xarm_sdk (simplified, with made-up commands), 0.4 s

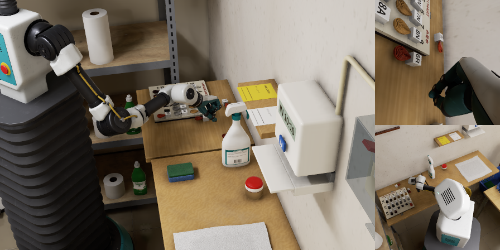R 481 -494 868, 13 -45 -88, 98 20 5, 0, tips 9 44 122, 20 46 124, 7 43 70, -10 41 62, -22 40 56. Base. Camera -986 -1447 2092, 65 49 -58, 57 -82 -5
arm.set_servo_cartesian([480.8, -493.6, 868.3, 176.9, 27.7, 100.0])
arm.set_gripper_position(0)
arm.move_thumb(9.2, 43.7, 121.5)
arm.move_index(20.0, 46.0, 124.0)
arm.move_middle(6.5, 43.4, 69.8)
arm.move_ring(-10.2, 41.1, 61.8)
arm.move_little(-21.5, 39.5, 56.1)
base.move(0.0, 0.0, 0.0)

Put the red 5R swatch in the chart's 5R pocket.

arm.set_servo_cartesian([476.5, -549.1, 874.8, 170.4, 20.7, 92.3])
arm.move_thumb(12.9, 42.7, 122.2)
arm.move_index(20.2, 47.7, 125.3)
arm.move_middle(6.5, 44.2, 68.8)
arm.move_ring(-10.2, 41.1, 61.3)
arm.move_little(-21.2, 39.5, 55.2)
